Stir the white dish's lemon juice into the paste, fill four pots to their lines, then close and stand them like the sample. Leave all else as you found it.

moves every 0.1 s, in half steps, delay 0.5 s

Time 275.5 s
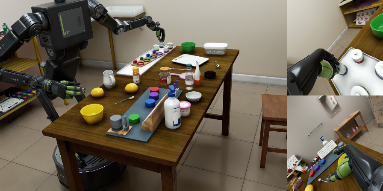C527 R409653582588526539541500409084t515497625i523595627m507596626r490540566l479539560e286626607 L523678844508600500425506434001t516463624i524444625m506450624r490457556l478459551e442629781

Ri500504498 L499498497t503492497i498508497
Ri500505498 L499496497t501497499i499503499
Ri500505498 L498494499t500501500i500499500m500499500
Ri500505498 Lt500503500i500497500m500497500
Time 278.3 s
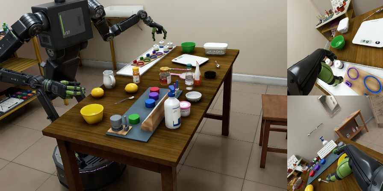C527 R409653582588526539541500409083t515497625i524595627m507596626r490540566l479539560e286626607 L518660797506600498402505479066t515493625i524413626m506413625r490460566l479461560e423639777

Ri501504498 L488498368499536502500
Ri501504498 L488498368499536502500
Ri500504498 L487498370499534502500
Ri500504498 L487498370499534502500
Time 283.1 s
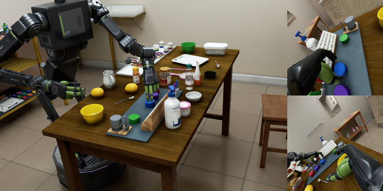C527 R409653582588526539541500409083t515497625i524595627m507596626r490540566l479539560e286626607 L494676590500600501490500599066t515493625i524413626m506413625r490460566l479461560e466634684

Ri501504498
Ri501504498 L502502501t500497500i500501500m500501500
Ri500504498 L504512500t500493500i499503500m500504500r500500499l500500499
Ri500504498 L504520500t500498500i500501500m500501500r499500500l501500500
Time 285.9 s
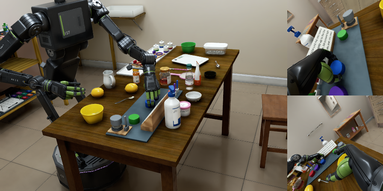C527 R409653582588526539541500409084t515497625i523595627m507596626r490540566l479539560e286626607 L495685590500600501490499599046t515485624i524424625m506424625r490460564l479461558e464634683

Ri500504498 Lr500499497l500500498
Ri500504498 L501492503
Ri501504498 L501484503l500500498
Ri501504498 L501468503
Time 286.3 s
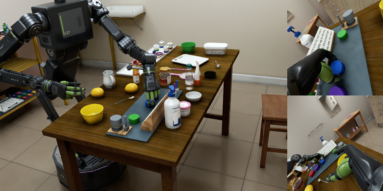C527 R409653582588526539541500409083t515497625i524595627m507596626r490540566l479539560e286626607 L495685590500600501490500599045t515485625i524425625m506425625r490460561l479460555e464634683

Ri501505498 L499452502r499499499l500499499
Ri500505498 L499436502
Ri500505498 L501426503500502500500
Ri500504498 L501426503r500499499
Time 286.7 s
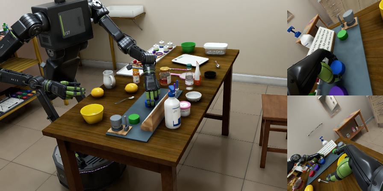C527 R409653582588526539541500409083t515497625i523595627m507596626r490540566l479539560e286626607 L495684590500600501490499599045t515485624i524425625m506425625r491459558l479460553e464634683

Ri500504498 L501438503
Ri500504498 L499458502
Ri501504498 L499480502
Ri501504498
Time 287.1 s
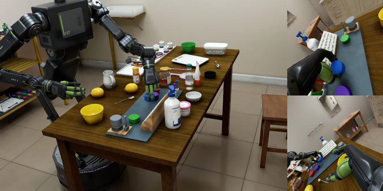C527 R409653582588526539541500409084t515497625i524595627m507596626r490540566l479539560e286626607 L495673590500600500490500599045t515485624i524425625m506425626r490458557l478459551e466633683

Ri501504498 L501498503
Ri500504498
Ri500504498 B499503500
Ri500504498 B496513500
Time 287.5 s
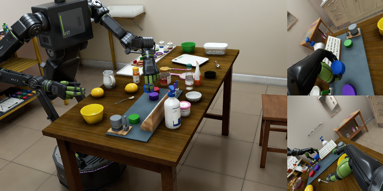C527 R409653582588526539541500409083t515497625i523595627m507596626r490540566l479539560e286626607 L495662590500600500490500600045t515485624i524425625m506425626r490458556l478459551e469630683

Ri500505498 B491528500
Ri500505498 B487541500
Ri501505498 B484550499
Ri501504498 B482554499
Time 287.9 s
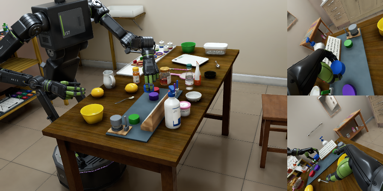C527 R409653582588526539541500409083t515497625i524595627m507596626r490540566l479539560e286626607 L495662590500600500490500600045t515485624i524425625m506425626r490458556l478459551e469629683

Ri501504498 B483553499
Ri500504498 B486545500
Ri500504498 B490532500
Ri500504498 B494517500
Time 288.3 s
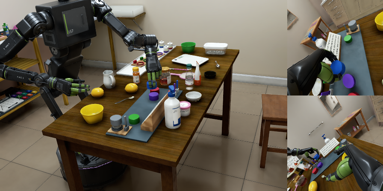C527 R414653594588526540541500409084t515497625i523595627m507596626r490540566l479539560e290627617 L500662602500600501490499600045t515485624i524425625m506425626r490458556l478459551e473630693

Ri500504498
Ri500504498
Ri501504498
Ri501505498
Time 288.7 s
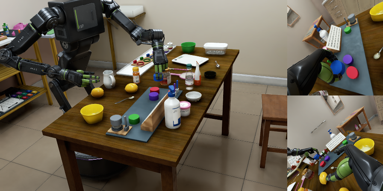C527 R423653616588526539541500409083t515497625i524595627m507596626r490540566l479539560e299626638 L509662624500600500491500600045t515485624i524425625m506425626r490458556l478459551e482629714

Ri501505498
Ri500505498
Ri500504498
Ri500504498
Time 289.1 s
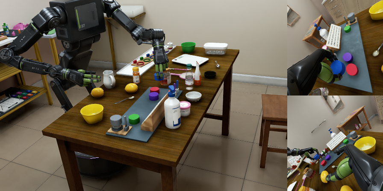C527 R424654617588526539541500409083t515497625i523595627m507596626r490540566l479539560e301626642 L510662625500600500491500600045t515485624i524425625m506425626r490458556l478459551e484629718

Ri500504498
Ri500504498
Ri501504498 L506494513500494500500
Ri501504498 L518488529500482500500
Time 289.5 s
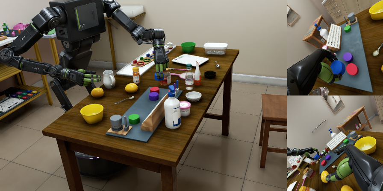C527 R424653617588526539541500409084t515497625i524595627m507596626r490540566l479539560e301626643 L510662625500600500491500600045t515485624i524425625m506425626r490458556l478459551e484629718

Ri501504498 L533480551500464500500
Ri500504498 L546472573500448500500e518518557
Ri500504498 L557466589500436500500e519514562
Ri500505498 L565464595500430500500
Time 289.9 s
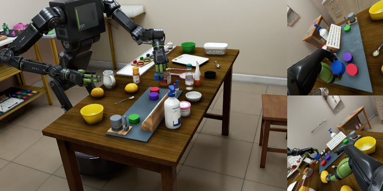C527 R424654617588526539541500409083t515497625i523595627m507596626r490540566l479539560e301626643 L510662625500600501490500600045t515485624i524425625m506425626r490458556l478459551e484629718

Ri500505498 L567462599500426500500
Ri500505498 L566462601502426501500
Ri501504498 L568462602502426501500
Ri501504498 L567462604503424499500
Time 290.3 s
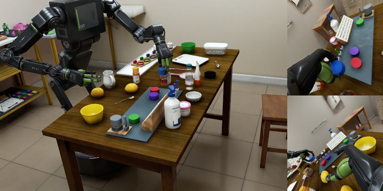C527 R424653617588526539541500409083t515497625i524595627m507596626r490540566l479539560e301626643 L516658635500600500467500594045t515485624i524425625m506425626r490458556l478459551e486633726

Ri501504498 L563466606503426499500
Ri500504498 L557472609502430501500
Ri500504498 L548480616502434501500
Ri500504498 L542490619502440501500
